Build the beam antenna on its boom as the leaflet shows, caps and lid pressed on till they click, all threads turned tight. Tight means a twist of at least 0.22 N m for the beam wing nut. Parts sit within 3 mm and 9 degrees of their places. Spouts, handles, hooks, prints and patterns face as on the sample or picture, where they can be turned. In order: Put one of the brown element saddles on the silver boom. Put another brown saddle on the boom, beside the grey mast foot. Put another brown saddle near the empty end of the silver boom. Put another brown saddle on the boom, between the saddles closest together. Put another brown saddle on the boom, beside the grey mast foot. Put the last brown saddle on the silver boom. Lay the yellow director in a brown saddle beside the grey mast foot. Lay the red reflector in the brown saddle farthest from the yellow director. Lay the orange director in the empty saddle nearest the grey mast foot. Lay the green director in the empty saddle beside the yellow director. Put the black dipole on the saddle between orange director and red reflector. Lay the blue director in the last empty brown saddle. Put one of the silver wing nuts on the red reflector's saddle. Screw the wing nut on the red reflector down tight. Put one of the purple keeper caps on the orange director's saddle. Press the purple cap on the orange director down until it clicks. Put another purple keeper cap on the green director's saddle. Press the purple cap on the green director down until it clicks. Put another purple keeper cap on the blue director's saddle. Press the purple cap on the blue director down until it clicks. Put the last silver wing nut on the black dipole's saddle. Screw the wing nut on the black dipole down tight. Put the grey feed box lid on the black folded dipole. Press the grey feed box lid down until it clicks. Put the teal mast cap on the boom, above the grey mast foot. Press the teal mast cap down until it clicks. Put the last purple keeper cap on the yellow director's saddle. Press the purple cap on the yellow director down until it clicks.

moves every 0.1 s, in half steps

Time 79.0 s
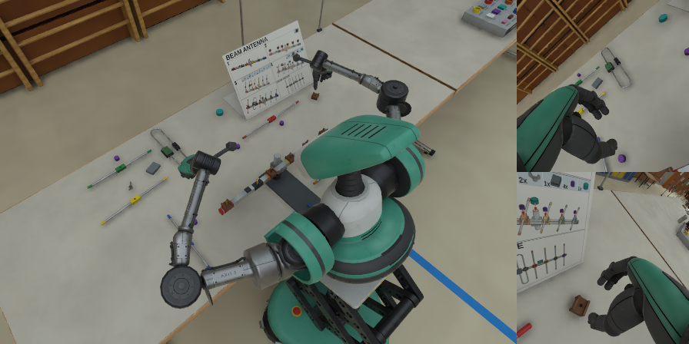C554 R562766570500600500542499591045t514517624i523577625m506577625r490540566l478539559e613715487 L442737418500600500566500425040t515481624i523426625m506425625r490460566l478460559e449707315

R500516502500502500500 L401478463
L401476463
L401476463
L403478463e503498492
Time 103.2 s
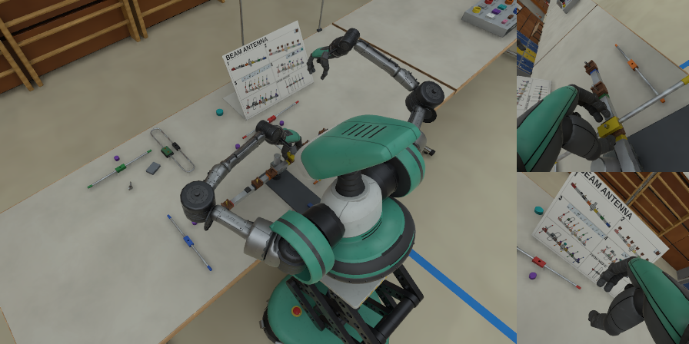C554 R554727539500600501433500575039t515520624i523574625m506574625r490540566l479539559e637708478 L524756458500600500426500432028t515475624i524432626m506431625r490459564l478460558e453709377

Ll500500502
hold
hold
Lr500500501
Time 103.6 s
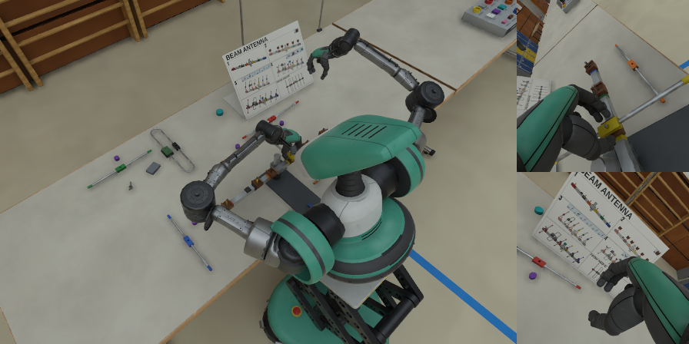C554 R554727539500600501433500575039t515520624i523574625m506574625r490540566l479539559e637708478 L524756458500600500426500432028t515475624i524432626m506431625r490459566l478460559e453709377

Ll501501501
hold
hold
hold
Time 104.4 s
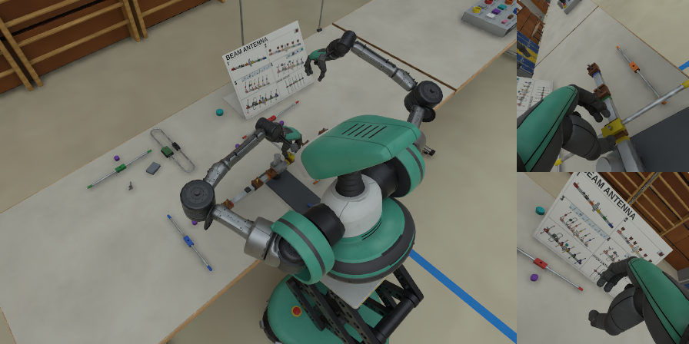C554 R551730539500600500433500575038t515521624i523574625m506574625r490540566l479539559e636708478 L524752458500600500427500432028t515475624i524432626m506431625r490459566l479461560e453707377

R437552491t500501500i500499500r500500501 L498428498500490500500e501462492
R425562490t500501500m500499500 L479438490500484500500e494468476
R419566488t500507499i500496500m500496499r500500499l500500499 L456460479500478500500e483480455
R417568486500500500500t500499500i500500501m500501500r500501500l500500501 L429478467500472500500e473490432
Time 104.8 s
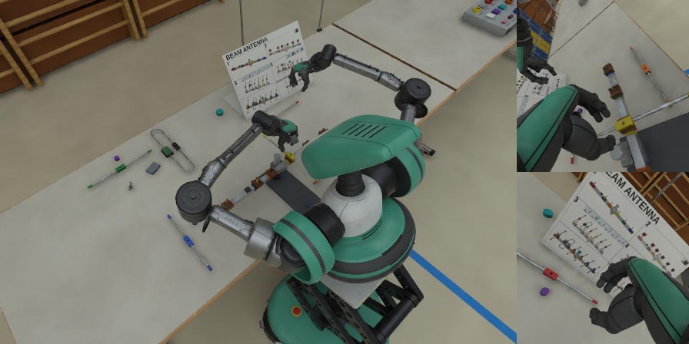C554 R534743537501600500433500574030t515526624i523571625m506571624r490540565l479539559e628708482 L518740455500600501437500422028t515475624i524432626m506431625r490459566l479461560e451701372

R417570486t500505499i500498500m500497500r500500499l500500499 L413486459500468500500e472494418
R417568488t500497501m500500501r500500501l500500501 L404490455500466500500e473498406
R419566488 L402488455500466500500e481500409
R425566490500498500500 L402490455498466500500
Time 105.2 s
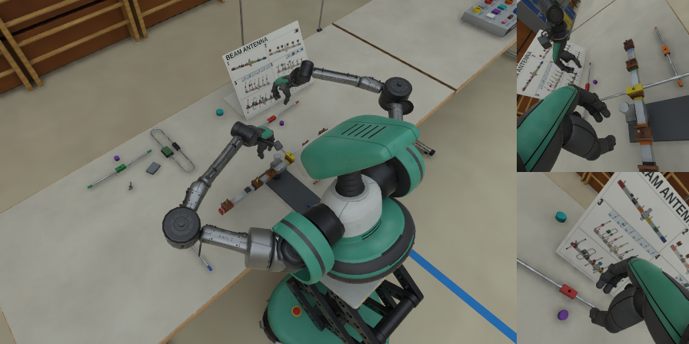C554 R516758534501600500433501574032t515524624i523571625m506570625r490540566l478539560e615711487 L497738446500600501459501409028t515475624i524432626m506431625r490459566l479461560e446700352

R435562491 L400490455498466500500
R460548495 L400488455498466500500
R484534499 L402488455498466500500
R498518500 L404488455500466500500e506508427
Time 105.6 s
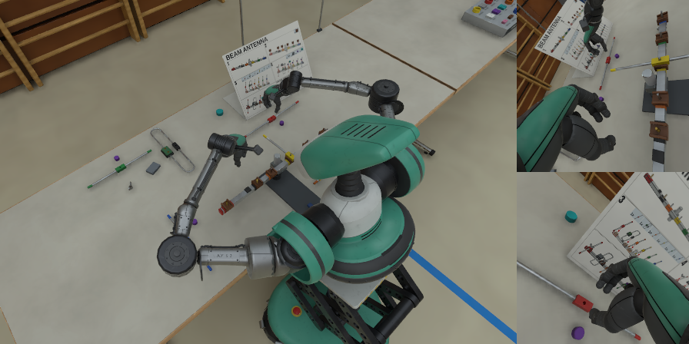C554 R509768533501600500432501574032t515523625i523571625m506570625r490540566l478539560e607714488 L476736436500600500483500401028t515475624i524432626m506431625r490459566l479461560e445703335

L404488455500466502500e509506433
Re502494500 L402488455500466502500e512508441
L400490457498466500500e512512449
L400488457498466500500e511508455
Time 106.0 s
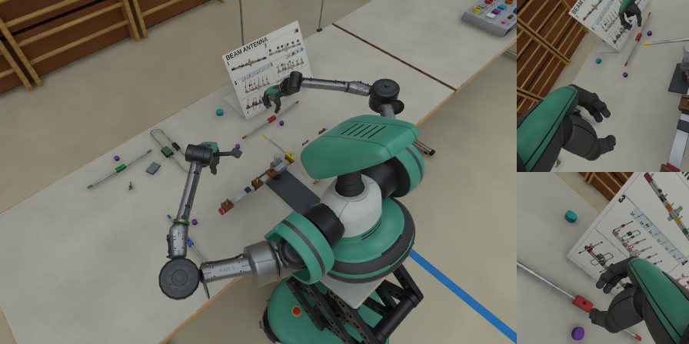C554 R509768533501600500432500574032t515523625i523571625m506570625r490540566l478539560e607713488 L454733427500600500509500400028t515475624i524432626m506431625r490459566l479461560e447705321

L402490455498466500500
L402490455500466502500
R500498500 L400490455500466502500
L400488455500466500500
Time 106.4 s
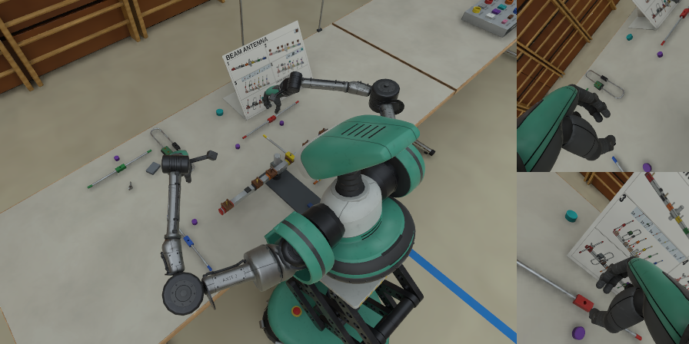C554 R509768533501600500432500574032t515523625i523571625m506570625r490540566l478539560e607714488 L433731417500600501534501406028t515475624i524432626m506431625r490459566l479461560e450708313

L402488455498466500500
L402488455498466502500
L402490457500466502500
L411490461500470500500
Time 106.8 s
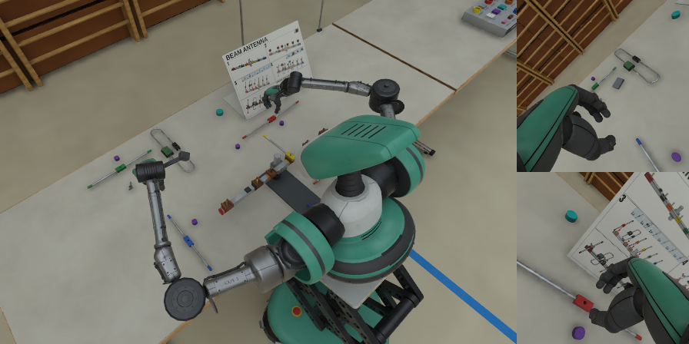C554 R509768533501600500432500574032t515523625i523571625m506570625r490540566l478539560e607714488 L412729407501600501556500417028t515475624i524432626m506431625r490459566l479461560e451709311

L423490466500474500500
L446492476498480502500e498494502
L467496484498488502500e498494500
L485496493500494502500e500496498
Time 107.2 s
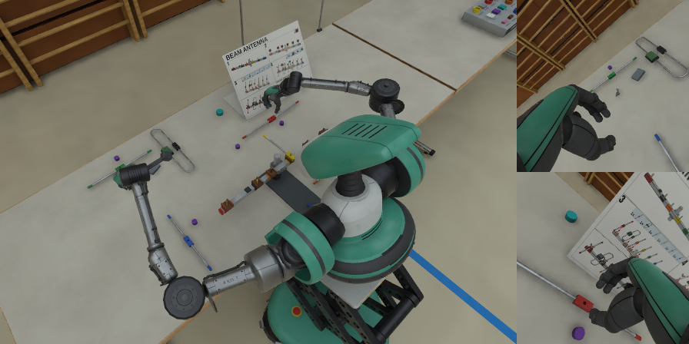C554 R509768533501600500432500574032t515523625i523571625m506570625r490540566l478539560e607713488 L401728403500600500566500425028t515475624i524432626m506431625r490459566l479461560e451708311

Le498500498
L500500500
hold
hold
hold
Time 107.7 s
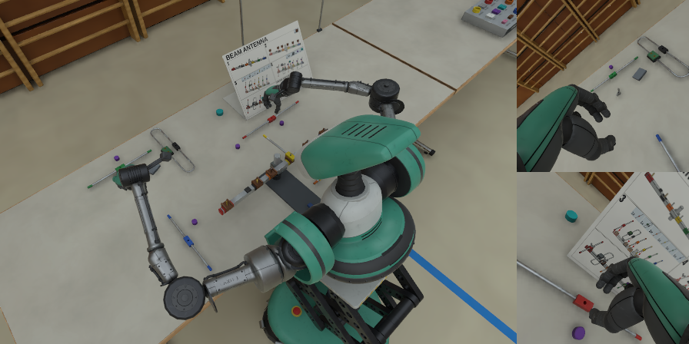C554 R509768533501600500432500574032t515523625i523571625m506570625r490540566l478539560e607713488 L401728403500600500567500425028t515475624i524432626m506431625r490459566l479461560e451708311

R500508500
R498520502
R498536504500502500500
R498548504
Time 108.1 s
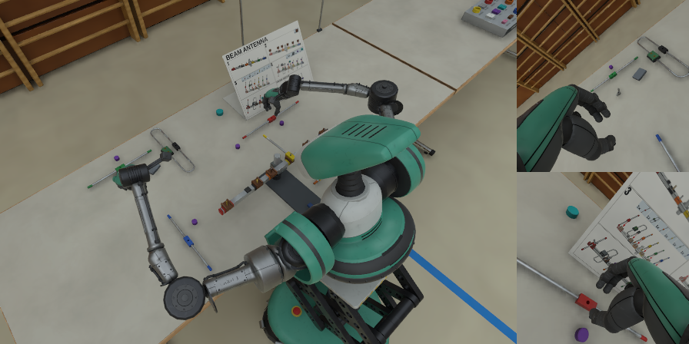C554 R509774534501600500433501574032t515523625i523571625m506570625r490540566l478539560e606715488 L401728403500600500567500425028t515475624i524432626m506431625r490459566l479461560e451708311

R498548502
R500540502t500503500i500498500m500497500
R500528500t500504499i501500500m500498499
R500520498t500510498i500497500m500496499r500500498l501500498
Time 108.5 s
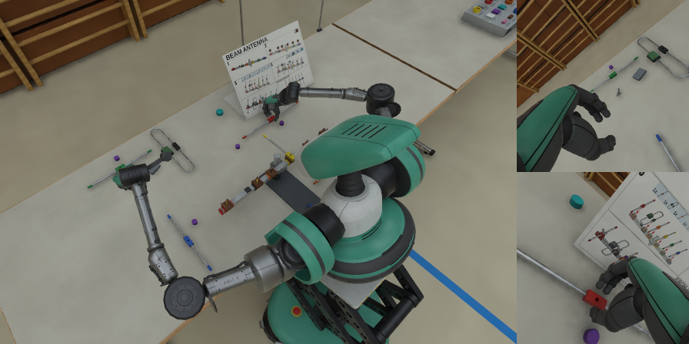C554 R508782534501600500433501574027t515526624i524570625m506568625r490540566l478539560e605718488 L401728403500600500567500425028t515475624i524432626m506431625r490459566l479461560e451708311

R500510500t500501500i500501500m500499500r500500499l501500500
Rt500505499i499498500m500497500l500500499
Rt500496501i500499501m500501501r500500501l500500501
Rt500500501i500498500m500498500
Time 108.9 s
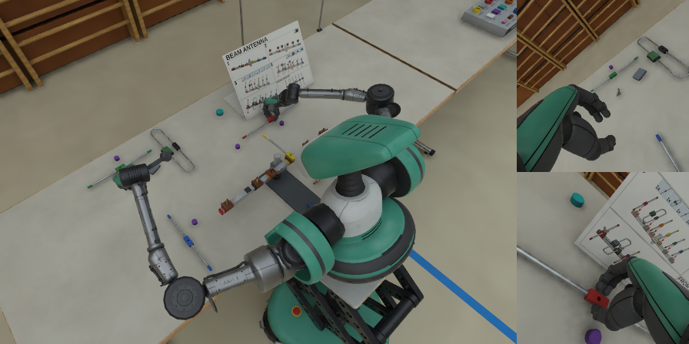C554 R508783534501600500433500574023t515529624i523568626m506567625r490540566l479539559e604719488 L401728403500600500567500425028t515475624i524432626m506431625r490459566l479461560e451708311

Rt500502501i501495500m500496500
Rt500504500i500494500m500495500
Rt500505500i500495500m500495500
Rt500505500i500495500m500495500
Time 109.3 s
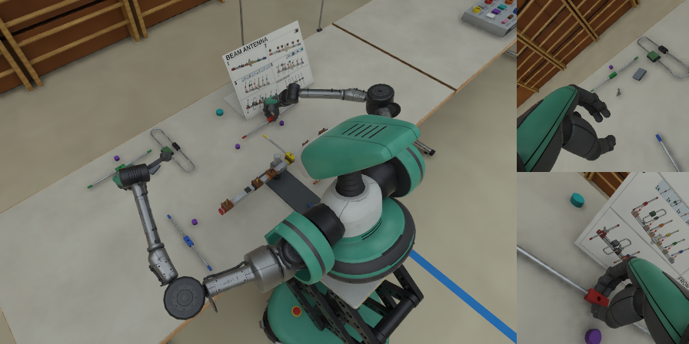C554 R508783534501600500433500574016t515531625i524563626m506562626r490540566l479539560e604719488 L401728403500600500567500425028t515475624i524432626m506431625r490459566l479461560e451708311

Rt499500500i500494500m500501500
Rt500505498i500497499m500498499
Rt501513495i499495497m500495497r500500498l500501498
Rt503521493i498493497m500491496r500500497l501500497
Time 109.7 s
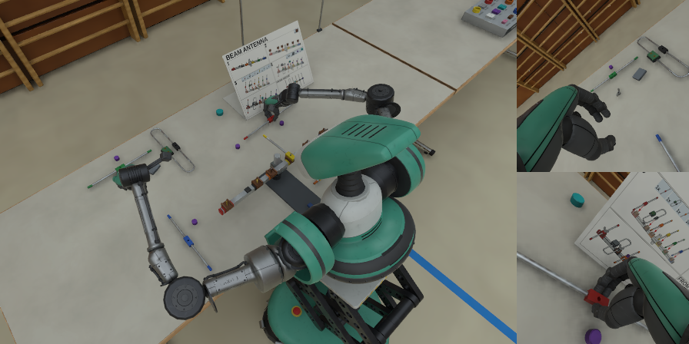C554 R508783534501600500433500574014t515533624i524561625m506562625r490540565l479539559e604719488 L401728403500600500567500425028t515475624i524432626m506431625r490459566l479461560e451708311

Rt503521493i498491497m499490496l501500497
Rt502519493r500500497l501500497
Rr500500497
Rl500500498
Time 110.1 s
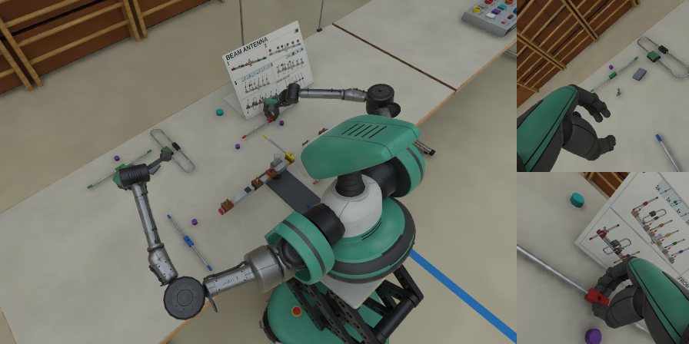C554 R508783534501600500433500574013t515534624i524562625m506561625r490540561l479539555e604719488 L401728403500600500567500425028t515475624i524432626m506431625r490459566l479461560e451708311

Rt502518494r500500497l500500498
hold
R500496498r500501497l500501498
R500486498
R500472498500498500500
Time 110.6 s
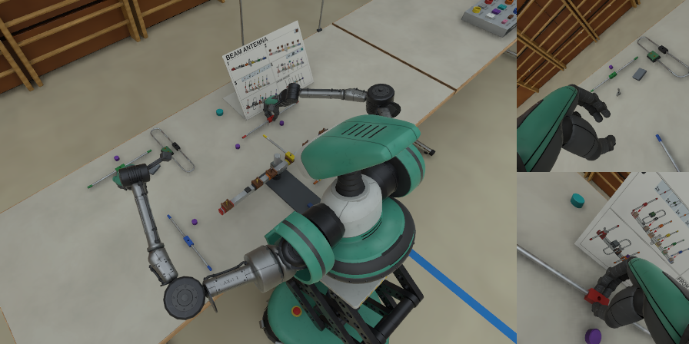C554 R508782534501600500433501574013t515533624i524561625m506561625r490541558l479540553e605719488 L401728403500600500567500425028t515475624i524432626m506431625r490459566l479461560e451708311

R493458488500490500500m500491496r499501498l500501499
R484450473500478500500
R473452456500462500500e502480500
R466458442500450502500r500502499l500501499
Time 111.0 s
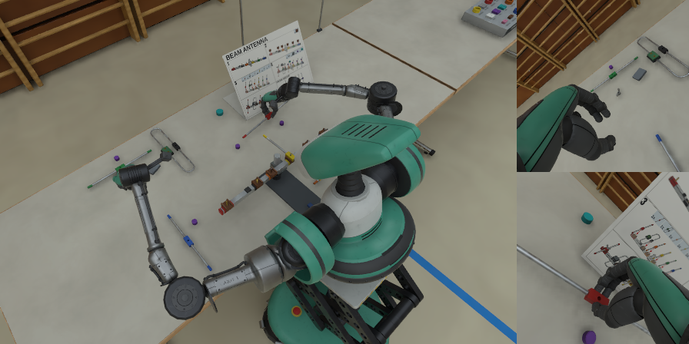C554 R505772529501600501422500562013t515533624i524561625m506561625r490541556l478541552e605715488 L401728403500600500567500425028t515475624i524432626m506431625r490459566l479461560e451708311

R461462437500446500500
R459462435498444500500
R459462433498442500500
R461462433500442500500
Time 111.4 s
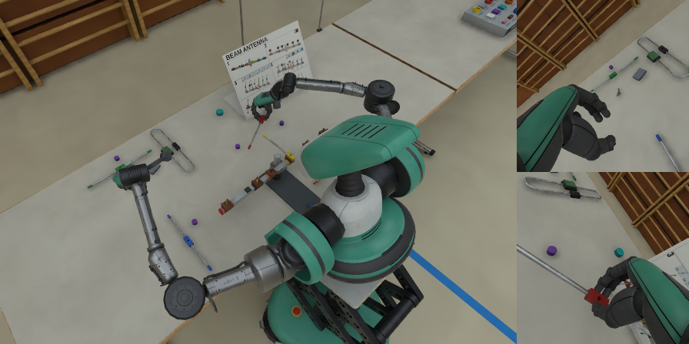C554 R496765515501600500403501526013t515533624i524561625m506561625r490543556l478542551e602715488 L401728403500600500567500425028t515475624i524432626m506431625r490459566l479461560e451708311

R459460433500442502500e462494501
R459462435498442500500e458494497
R459462435498442500500e448496496
R459462433500442500500
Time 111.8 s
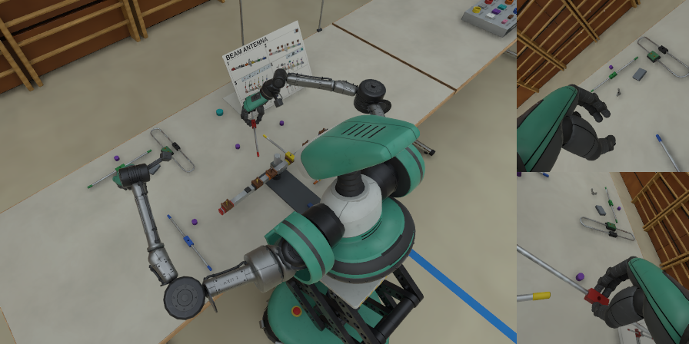C554 R487756500501600500402501483013t515533624i524561625m506561625r490543556l478542551e592713488 L401728403500600500567501425028t515475624i524432626m506431625r490459566l479461560e451708311

R459462433500442500500
R459462433500442500500
R459462435500442502500
R463462435500442502500
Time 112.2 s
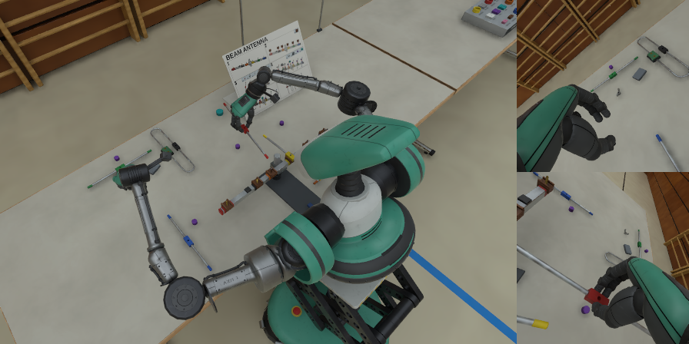C554 R479749486501600501418501443013t515533624i524561625m506561625r490543556l478542551e577713485 L401728403500600500567500425028t515475624i524432626m506431625r490459566l479461560e451708311

R473464436500446500500e432484471
R489468439500452500500e452482478
R524478448500468500500e502492500
R555488460500482500500e544502521
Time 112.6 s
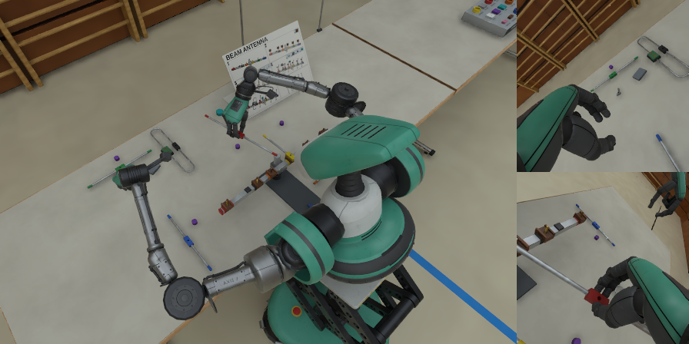C554 R477742472501600501442501418013t515533624i524561625m506561625r490543556l478542551e569710481 L401728402500600500567500425028t515475624i524432626m506431625r490459566l479461560e451708311

R556492476498492500500
R539498487
R518498495
R506500498
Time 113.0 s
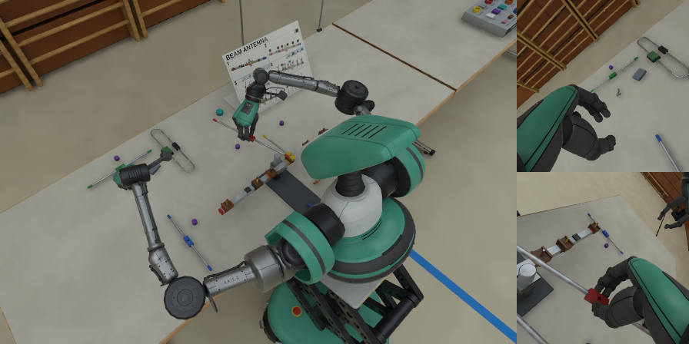C554 R485741469500600500445500416013t515533624i524561625m506561625r490543556l478542551e577711484 L401728403500600500567500425028t515475624i524432626m506431625r490459566l479461560e451708311

hold
hold
hold
B498503499
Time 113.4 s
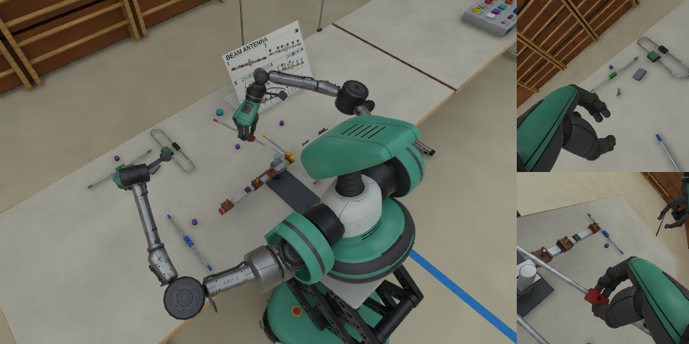C554 R485742469500600500445500416013t515533624i524561625m506561625r490543556l478542551e577711484 L401728403500600500567500425028t515475624i524432626m506431625r490459566l479461560e451708311

B496509496
B493515493
B491521491
B488527490
